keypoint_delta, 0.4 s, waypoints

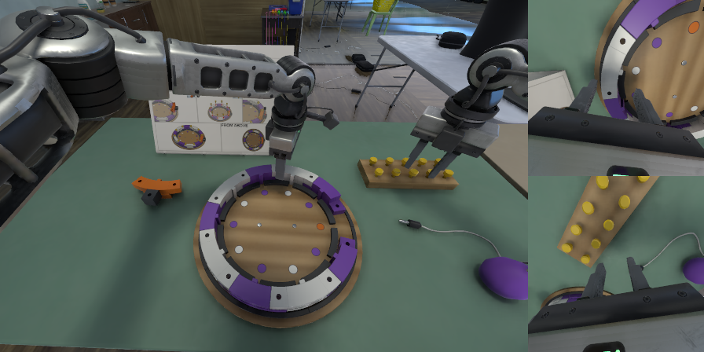R 355 313 318, 0 100 -1, 76 -1 -65, 38. L 50 346 361, 1 100 3, -33 3 -94, 63. Base. Head 2 47. Camera 418, 0 73 68, 100 0 0

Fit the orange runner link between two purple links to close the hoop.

R458527581500500496499501508 L386496485502499486496501511 B500500500 E500500
